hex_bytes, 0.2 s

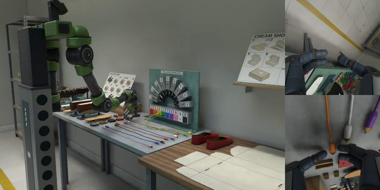R -114 553 2063, -31 94 11, -72 -15 -68, 23, tips 0 -21 130, 12 20 131, -12 20 131. L -915 424 2275, -39 88 26, -84 -46 29, 23, tips 0 20 130, 12 -19 130, -12 -19 130. Base. Camera 564, 0 17 99, 100 1 0

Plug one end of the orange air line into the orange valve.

8077B4806800800800D16800800800800800800800800800800800800800800800D14800800800800800800800800800800800800
